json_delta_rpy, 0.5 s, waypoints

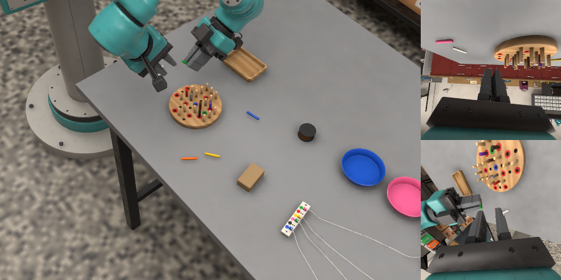R 692 -34 126, 0 57 -82, 0 -82 -57, 20. L 686 51 75, 0 -74 -68, 99 -8 10, 5. Camera 1395 -447 990, -45 36 -82, 57 82 5

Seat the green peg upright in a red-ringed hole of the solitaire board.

{"right": {"position": {"x": 0.2, "y": 27.3, "z": -4.6}}, "left": {"position": {"x": -6.5, "y": -10.4, "z": -0.6}, "rotation": {"roll": -7.4, "pitch": 5.4, "yaw": 3.8}, "grip": 0.00}}
